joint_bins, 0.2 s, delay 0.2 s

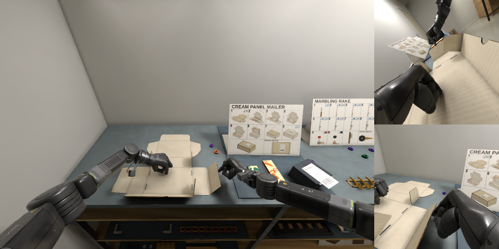R joints 51 54 -84 98 -11 -16 120, 522 -164 68, 27 59 -76, 95 -3 31, 0, tips 21 44 80, 18 46 124, 6 44 74, -10 40 66, -22 39 60. L joints 56 24 -66 45 123 -60 -91, 550 102 15, 4 -34 -94, -11 93 -34, 0, tips 21 -44 80, 19 -39 121, 6 -44 74, -10 -40 66, -22 -39 60. Torso joints 381. Base. Head 0 35. Camera 77 -3 651, 82 0 -57, 0 -100 0

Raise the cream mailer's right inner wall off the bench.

131 134 127 130 131 131 127 0 128 128 128 128 129 129 128 128 128 128 128 128 128 128 128 128 128 128 128 128 128 128 0 128 128 128 128 128 128 128 128 128 128 128 128 128 128 128 128 128 128 128 128 128
